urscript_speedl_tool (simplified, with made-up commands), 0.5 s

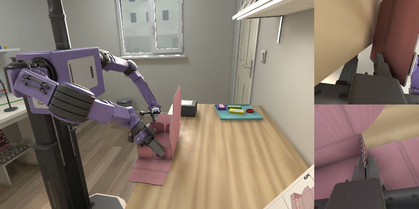R -1 450 689, 68 67 -29, -39 1 -92, 7. L -19 480 1002, 10 19 -98, -4 -98 -19, 33. Base. Camera 1305, -2 33 94, 100 5 0

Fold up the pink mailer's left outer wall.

right: speedl(in_tool([0.000, 0.000, 0.000, 0.00, 0.00, 0.00]), a=5)
right: rq_move(255)
left: speedl(in_tool([-0.010, 0.108, 0.052, 0.53, -0.24, 0.22]), a=5)
left: rq_move(165)
set_base([0.000, 0.000, 0.000])
